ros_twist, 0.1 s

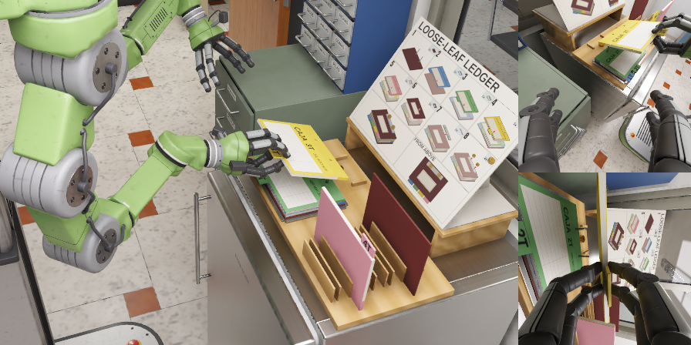R 500 -10 153, 97 0 -24, 24 0 97, 1, tips 19 -8 145, 18 9 146, -18 9 145, -18 -8 145. L 488 300 173, 35 -63 -69, -81 -58 12, 126, tips 18 74 147, 18 -74 147, -18 -74 147, -18 74 147. Base. Camera 27 -980 1015, 31 70 -65, 93 -36 5

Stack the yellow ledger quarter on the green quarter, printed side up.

right_twist: {linear: {x: -0.007, y: 0.018, z: -0.114}, angular: {x: 0.05, y: -0.54, z: 0.06}}
right_gripper: {position: 0.000}
right_thumb: {thumb_x: 0.000, thumb_y: 0.000, thumb_z: 0.000}
right_index: {index_x: 0.000, index_y: 0.000, index_z: 0.000}
right_middle: {middle_x: 0.000, middle_y: 0.000, middle_z: 0.000}
right_ring: {ring_x: 0.000, ring_y: 0.000, ring_z: 0.000}
left_twist: {linear: {x: 0.000, y: 0.000, z: 0.000}, angular: {x: 0.00, y: 0.00, z: 0.00}}
left_gripper: {position: 0.126}
left_thumb: {thumb_x: 0.000, thumb_y: 0.000, thumb_z: 0.000}
left_index: {index_x: 0.000, index_y: 0.000, index_z: 0.000}
left_middle: {middle_x: 0.000, middle_y: 0.000, middle_z: 0.000}
left_ring: {ring_x: 0.000, ring_y: 0.000, ring_z: 0.000}
cmd_vel: {linear: {x: 0.000, y: 0.000}, angular: {z: 0.00}}
